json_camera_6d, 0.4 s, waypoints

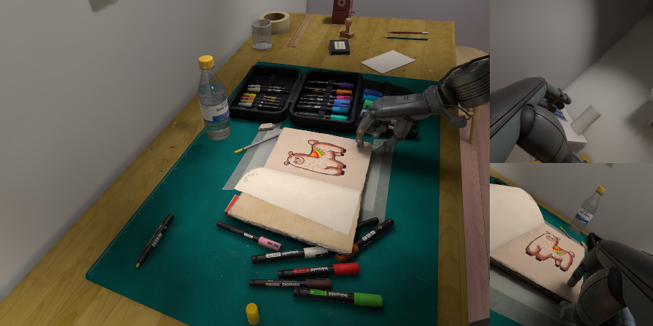R 315 -43 820, -19 70 69, -91 -40 15, 15, tips 18 33 147, 18 79 149, 7 52 88, -12 48 79, -25 46 71. L 135 486 -40, -82 -34 47, 58 -45 69, 114, tips 18 13 147, 25 -124 148, 5 -124 149, -15 -125 145, -33 -123 122. Camera 589, -9 -72 -68
{"right": {"position": [0.315, -0.043, 0.820], "rotation": [-0.381, 0.599, -0.704, -0.905, -0.397, 0.152], "gripper": 0.015, "thumb": [0.018, 0.033, 0.147], "index": [0.018, 0.079, 0.149], "middle": [0.007, 0.052, 0.088], "ring": [-0.012, 0.048, 0.079], "little": [-0.025, 0.046, 0.071]}, "left": {"position": [0.135, 0.486, -0.040], "rotation": [0.025, -0.828, -0.560, 0.575, -0.446, 0.686], "gripper": 0.114, "thumb": [0.018, 0.013, 0.147], "index": [0.025, -0.124, 0.148], "middle": [0.005, -0.124, 0.149], "ring": [-0.015, -0.125, 0.145], "little": [-0.033, -0.123, 0.122]}}

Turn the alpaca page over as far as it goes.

{"right": {"position": [0.303, -0.046, 0.822], "rotation": [-0.374, 0.597, -0.710, -0.893, -0.439, 0.101], "gripper": 0.015, "thumb": [0.018, 0.033, 0.147], "index": [0.017, 0.078, 0.149], "middle": [0.007, 0.052, 0.088], "ring": [-0.012, 0.048, 0.079], "little": [-0.025, 0.046, 0.071]}, "left": {"position": [0.134, 0.486, -0.040], "rotation": [0.026, -0.828, -0.560, 0.575, -0.446, 0.686], "gripper": 0.114, "thumb": [0.018, 0.013, 0.147], "index": [0.025, -0.124, 0.148], "middle": [0.005, -0.124, 0.149], "ring": [-0.015, -0.125, 0.145], "little": [-0.033, -0.123, 0.122]}}
